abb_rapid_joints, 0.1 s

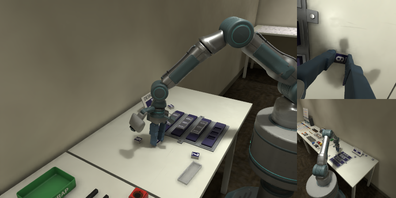R joints -42 47 88 9 40 39, 496 447 19, 1 14 -99, 8 99 14, 30. Torso joints 75. Base. Camera -28 1178 678, 54 -72 -44, -80 -60 -1
MoveAbsJ [-41.6,46.7,87.6,8.9,40.2,39.5], vmax, fine, tool0;
g_MoveTo 30.5;
Set_torso [75.0];
Set_base [0.0,0.0,0.0];

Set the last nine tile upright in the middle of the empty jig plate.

MoveAbsJ [-41.5,46.6,87.8,8.9,40.1,39.3], vmax, fine, tool0;
g_MoveTo 22.9;
Set_base [0.0,-0.2,0.0];
